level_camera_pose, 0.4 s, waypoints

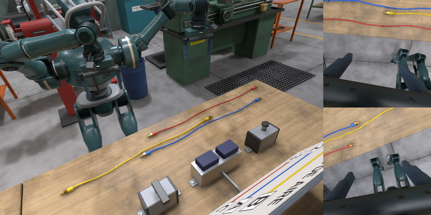R -251 368 637, 0 100 0, -93 0 -36, 110. L 136 360 876, 0 100 0, -93 0 -36, 110. Base. Camera 632, -6 59 80, 100 9 0
R437592409500600500407500464110 L534590469500600500407500464110 B500500500

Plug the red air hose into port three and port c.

R438592409500600500407500464110 B577565514
